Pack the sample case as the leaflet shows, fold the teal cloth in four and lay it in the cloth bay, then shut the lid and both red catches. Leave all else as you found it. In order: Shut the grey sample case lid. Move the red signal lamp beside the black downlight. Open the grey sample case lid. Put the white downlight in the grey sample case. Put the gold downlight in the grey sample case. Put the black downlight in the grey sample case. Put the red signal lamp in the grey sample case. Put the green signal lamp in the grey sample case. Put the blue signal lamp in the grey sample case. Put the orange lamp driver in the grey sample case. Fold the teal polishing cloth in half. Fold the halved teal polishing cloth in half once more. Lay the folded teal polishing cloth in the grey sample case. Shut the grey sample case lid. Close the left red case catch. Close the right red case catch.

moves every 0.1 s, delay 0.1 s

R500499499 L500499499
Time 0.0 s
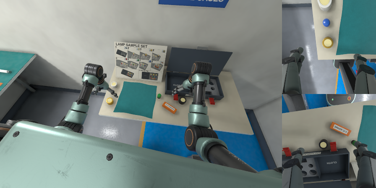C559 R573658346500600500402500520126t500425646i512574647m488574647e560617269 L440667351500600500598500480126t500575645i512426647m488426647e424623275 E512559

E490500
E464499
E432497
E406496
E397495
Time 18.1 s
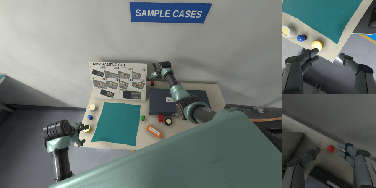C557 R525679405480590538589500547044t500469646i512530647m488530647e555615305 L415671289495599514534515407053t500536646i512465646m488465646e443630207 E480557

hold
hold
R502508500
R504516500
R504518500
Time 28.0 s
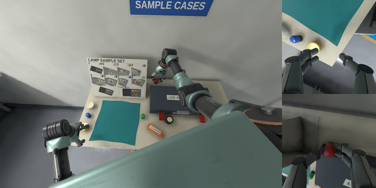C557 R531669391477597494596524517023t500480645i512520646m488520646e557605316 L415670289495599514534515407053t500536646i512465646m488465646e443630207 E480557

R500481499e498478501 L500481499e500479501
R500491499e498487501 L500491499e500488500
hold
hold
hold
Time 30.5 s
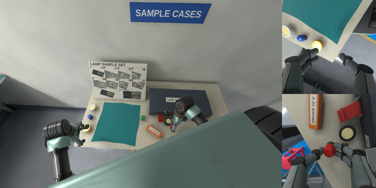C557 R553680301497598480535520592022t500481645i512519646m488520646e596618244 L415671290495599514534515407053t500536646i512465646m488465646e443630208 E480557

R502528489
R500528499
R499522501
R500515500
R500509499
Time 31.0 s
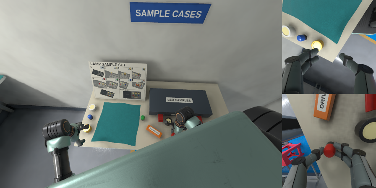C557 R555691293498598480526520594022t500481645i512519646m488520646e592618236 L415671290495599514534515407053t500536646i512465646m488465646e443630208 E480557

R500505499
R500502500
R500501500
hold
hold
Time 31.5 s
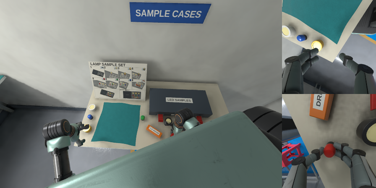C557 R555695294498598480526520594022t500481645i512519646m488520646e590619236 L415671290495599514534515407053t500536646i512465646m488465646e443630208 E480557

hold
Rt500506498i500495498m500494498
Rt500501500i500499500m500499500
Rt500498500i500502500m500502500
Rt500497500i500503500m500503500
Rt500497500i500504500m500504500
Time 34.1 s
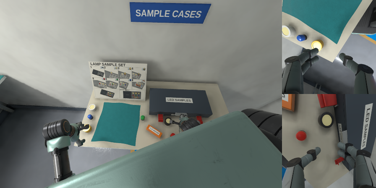C557 R567675309520589541522455586043t500470645i512530646m488530647e595607218 L415671290495599514534515407053t500536646i512465646m488465646e443630208 E480557

R521507519525501489500
R510510513524495491500
R497515505521488493500
R489516498515486495500
R491510497507491498500
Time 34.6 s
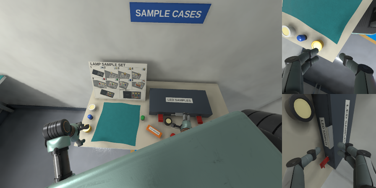C557 R573680316526560575506421561043t500470645i512530646m488530647e585606209 L415671290495599514534515407053t500536646i512465646m488465646e443630208 E480557

R496504498
hold
hold
hold
R500499500
hold
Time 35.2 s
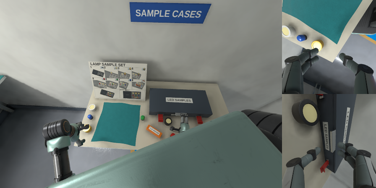C557 R571682316523557579503419558043t500470645i512530646m488530647e583606208 L415671290495599514534515407053t500536646i512465646m488465646e443630208 E480557

R501501506501500500500t500507500i500493500m500492500
R502507517t500511500i500488500m500488500
R502509524t500505501i500495501m500495500
R501507521500500499500t500507498i500494499m500493498
R501504516t500502500i500498500m500497500
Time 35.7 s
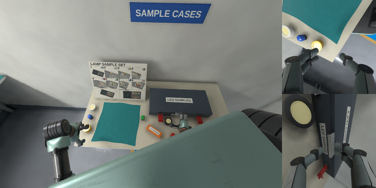C557 R571684323523556579502418557028t500477645i512522647m488522647e584610213 L415671290495599514534515407053t500536646i512465646m488465646e443630208 E480557

R501501510500500500500t500509497i500493498m500493498
R500496506499500500500t500519493i500484495m500485495
R500488502498500500500t500500501i500499500m500499500
R500479502497500500500t500507498i500493498m500494499
R500473504495500500500t500510496i500491497m500494499
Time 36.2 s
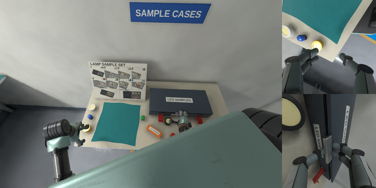C557 R572682327523558578502419559013t500484644i512516645m488513644e585612217 L415671290495599514534515407053t500536646i512465646m488465646e443630208 E480557

R500468507494500500500t500497502i500502502m500504502
R500463510494500501500t500494502i500505502m500507502
R500460513493500501500t500493503m500509503
R501460517492500500500m500504501
R501459522491500500500i500501500
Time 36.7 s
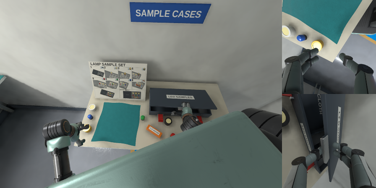C557 R572664332523567571503427568023t500478646i512518647m488518647e598608224 L415671290495599514534515407053t500536646i512465646m488465646e443630208 E480557

R501459527491500500500
R501460532491500500500t500503499
R501463535491500500500t500504499
R502465538491501500500
R503469540491501500500t500505499
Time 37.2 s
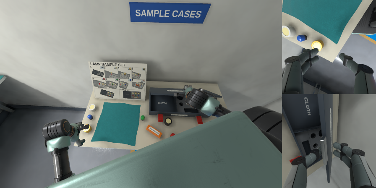C557 R572645347522578559502440580023t500478646i512518647m488518647e620598259 L414671290494599514534515407053t500536646i512465646m488465646e443630208 E480557

R503473543491501500500t500504499
R503478544491500500500t500504499
R502483545492500501500
R502487547492500501500t500502499
R502492547492500500500t500501499
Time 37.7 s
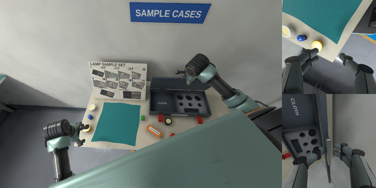C557 R574633370522587544504454589019t500482645i512518647m488518647e612601283 L415671290494599514534515407053t500536646i512465646m488465646e443630208 E480557

R501495545492500500500t500500499
R500498541493500500500t500499500
R501501534494500500500t500498501
R501503527496500499500
R501502518498500499500
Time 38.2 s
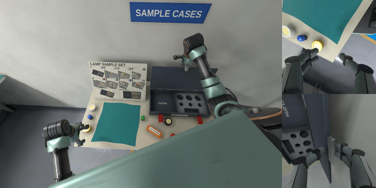C557 R574633392521593530504468595020t500482645i512518647m488519647e588608303 L415671289495599514534515407053t500536646i512465646m488465646e443630207 E480557

R501498511499500500500m500499500
R501491505
R500484503
R500479502
R500477496
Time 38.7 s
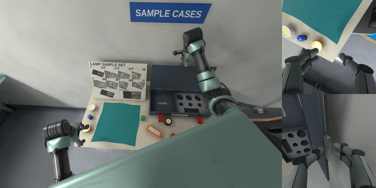C557 R574629397521594529504470595020t500481646i512518647m488518647e583606309 L415671289495599514534515407053t500536646i512465646m488465646e443630207 E480557

R499480482
R499486468
R499494458
R499499463
R499500478499500500500
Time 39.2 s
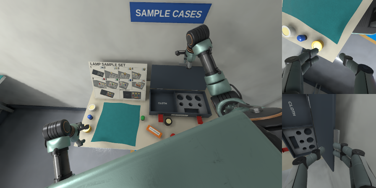C557 R574623384521593529504469595020t500481646i512518647m488518647e591605305 L415671289495599514534515407053t500536646i512465646m488465646e443630207 E480557

hold
hold
hold
hold
hold
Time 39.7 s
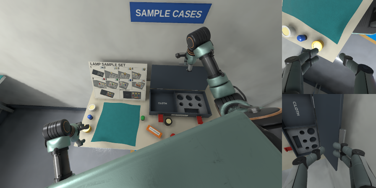C557 R574623381521594528504470595020t500481646i512518647m488518647e594605302 L415671289495599514534515407053t500536646i512465646m488465646e443630207 E480557

R501498497
hold
hold
hold
B500501503
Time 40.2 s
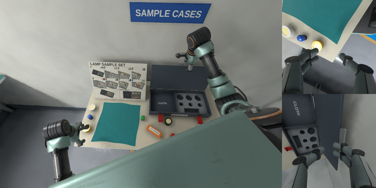C557 R574623381521594529504470595020t500481646i512518647m488518647e595605302 L415671289495599514534515407053t500536646i512465646m488465646e443630207 E480557

B501504512
B502509527
B502515542
B502520554
B503523564
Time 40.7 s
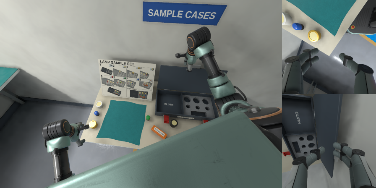C557 R573623381521594528504470595020t500481646i512518647m488518647e596605300 L414671289494599514534515407053t500536646i512465646m488465646e442630208 E480557

B504525570
B503526574
B503526573
B503525570
B503522562
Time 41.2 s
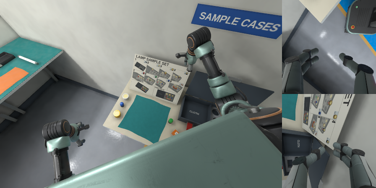C557 R574623381521594528504470595020t500481646i512518647m488518647e598605299 L415671289495599514534515407053t500536646i512465646m488465646e444630208 E480557

B502518552
B502514540
B501509526
hold
hold
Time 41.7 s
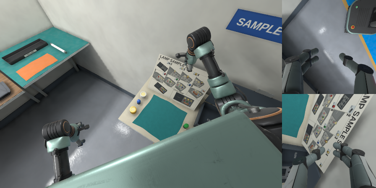C557 R574623381521593528504470595020t500481646i512518647m488518647e596605302 L415671289495599514534515407053t500536646i512465646m488465646e444630207 E480557

hold
hold
hold
hold
hold
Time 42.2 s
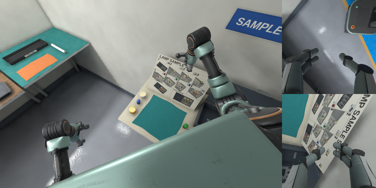C557 R574623381521594528504470595020t500481646i512518647m488518647e594605302 L415671289494599514534515407053t500536646i512465646m488465646e443630207 E480557

hold
hold
R485511497498488499500t500496500i500504500m500504500
R469524496495476498500t500487500i500512500m500512500
R459530495493469498500t500480500i500520500m500520500
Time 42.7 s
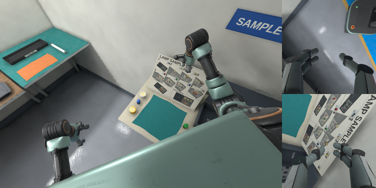C557 R569626381518594529492472596023t500479646i512520647m488519647e592606302 L414671289494599514534515407053t500536646i512465646m488465646e443630207 E480557

R458530495493468498500t500479500i500521500m500522500
R457532494493467498500
R458532495494468498500
R458532495493467498500
R458532495493467498500
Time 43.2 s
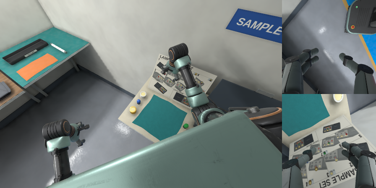C557 R547644379506597523438485577068t500457646i512542647m488542647e573618297 L415671289495599514534515407053t500536646i512465646m488465646e443630207 E480557

R459531495493468498500t500499500
R457532495493467498500
R459531496494467498500
R458532495494466498500
R457532495493467498500
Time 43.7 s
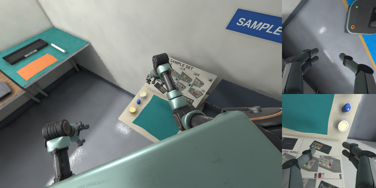C557 R525662376500599512404496529069t500456646i512542647m488543647e552621296 L415671289495599514534515407053t500536646i512465646m488465646e443630207 E480557

R458532496493468498500
R465534496494471498500
R473535497496476499500
R484532498498486500500
R493529498
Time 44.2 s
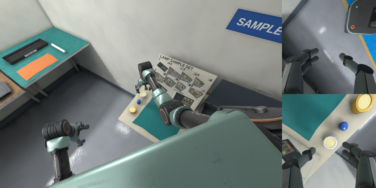C557 R506680374500600500402500478069t500456646i512542647m488543647e537616300 L415671289495599514534515407053t500536646i512465646m488465646e444630207 E480557

R499518498
hold
R500500499
hold
hold
hold
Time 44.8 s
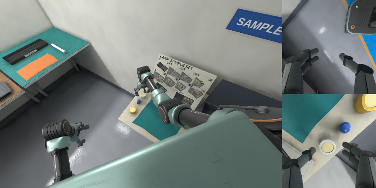C557 R505687374500600500403500477069t500456646i512542647m488543647e535614301 L415671289495599514534515407053t500536646i512465646m488465646e443630207 E480557

hold
hold
R501499500
hold
R501499500
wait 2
R502506500
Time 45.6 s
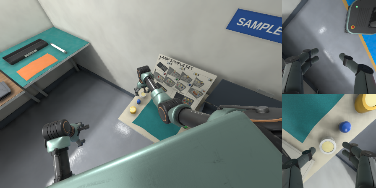C557 R505687374500600500403500477069t500456646i512542647m488543647e535614302 L415671289495599514534515407053t500536646i512465646m488465646e443630207 E480557

R503514500
R503514500
R502510500
R501505499500500500500
R500501499
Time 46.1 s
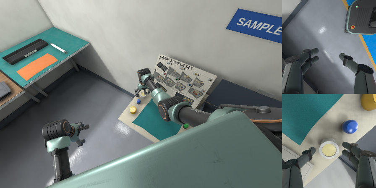C557 R506693375500600500403500477069t500456646i512542647m488543647e535613304 L415671289495599514534515407053t500536646i512465646m488465646e443630207 E480557

R500499499
R500499499
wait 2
Rt500504500i500496500m500496500
Rt500512500i500488500m500488500
hold
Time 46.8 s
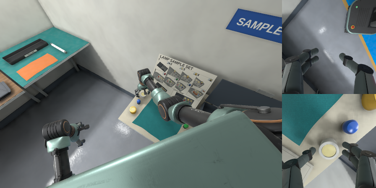C557 R506694375500600500403500477067t500458646i512541647m488541647e535613304 L415671289495599514534515407053t500536646i512465646m488465646e443630207 E480557

Rt500512500i500488500m500488500
Rt500503499i500497499m500497499
Rt500508498i500494499m500494499
Rt500514497i500491498m500490498
Rt500516496i500489498m500488497
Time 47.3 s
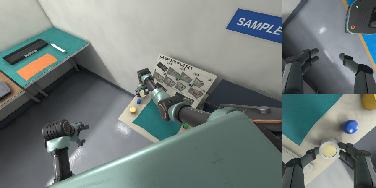C557 R506694375500600500403500477046t500468645i512531646m488531647e535613304 L415671289495599514534515407053t500536646i512465646m488465646e443630207 E480557

R501497499t500516496i500488497m500487497
R501491499i500487497m500486497
R500484499
R500478498m500487497
R501474498
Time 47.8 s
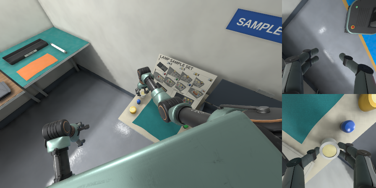C557 R506689375500600500403500477044t500469645i512530646m488531647e535613303 L415671289495599514534515407053t500536646i512465646m488465646e443630207 E480557

R501468499
R500466499
R500476499
R500491499
R500497500
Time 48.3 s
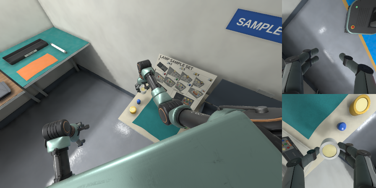C557 R506676375500600500403500477044t500469645i512530646m488531646e535615301 L415671289495599514534515407053t500536646i512465646m488465646e443630207 E480557

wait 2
R501499499
B500500499
B497501489
B493502472
B489503455
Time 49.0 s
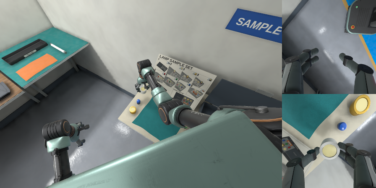C557 R506676375500600500403500477044t500469645i512530646m488531646e536615300 L415671289495599514534515407053t500536646i512465646m488465646e444630207 E480557

B486504445
B486504445
B488503453
B493502469
hold
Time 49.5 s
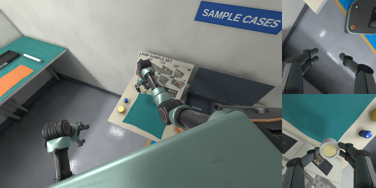C557 R505675375500600500403500477044t500469645i512530646m488531646e535615301 L415671289494599514534516407053t500536646i512465646m488465646e443630208 E480557

hold
hold
hold
hold
hold
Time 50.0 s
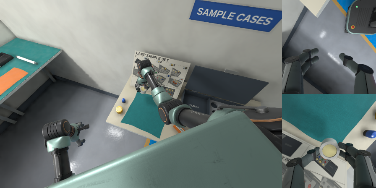C558 R506676375500600500403500477044t500469645i512530646m488531646e536615300 L415671289495599514534515407053t500536646i512465646m488465646e444630206 E480557

hold
hold
hold
hold
R513499496
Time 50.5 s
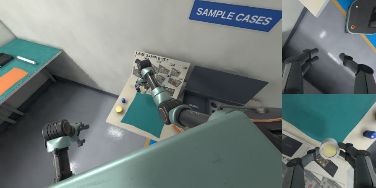C557 R506676375500600500403500477044t500469645i512530646m488531646e535615301 L415671289495599514534515407053t500536646i512465646m488465646e443630207 E480557

R527498494500499500500
R540499492500498500500
R546499491500498500500
R551500490500498500500
R551499491500498500500
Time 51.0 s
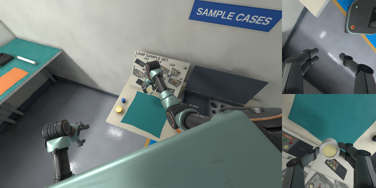C557 R521676372500600500403500475044t500469645i512530646m488531646e547620297 L415671289495599514534515407053t500536646i512465646m488465646e443630207 E480557

R551499490500497500500
R551499490500497500500
R552499490
R552499490500498500500
R551499490500498500500
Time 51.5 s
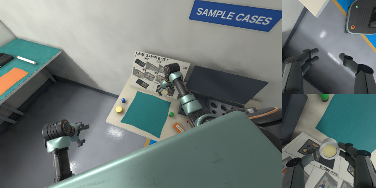C557 R548676368500600500404500471044t500469645i512530646m488531646e571622291 L415671289495599514534515407053t500536646i512465646m488465646e443630207 E480557

R551499490500498500500
R551499490499497500500
R552498490
R553498490500498500500
R551499490501498500500
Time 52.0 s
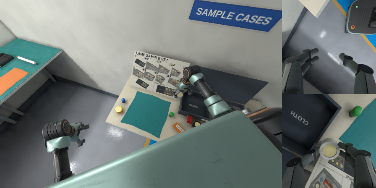C557 R576676363500600499406499467044t500469645i512530646m488531646e597613286 L415671289495599514534515407053t500536646i512465646m488465646e443630207 E480557

R552499489500497499500
R551499490
R551498490500498500500
R551498490501498500500
R551498490501498500500
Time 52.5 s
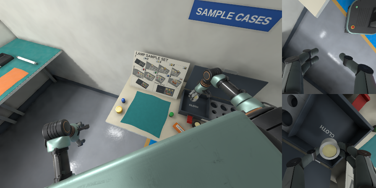C557 R604676358500600499407500463044t500469645i512530646m488531646e616597282 L415671289495599514534515407053t500536646i512465646m488465646e443630207 E480557

R552498489500497500500
R550498489
R550500490500498499500
R547504491500498499500
R542509491500498500500
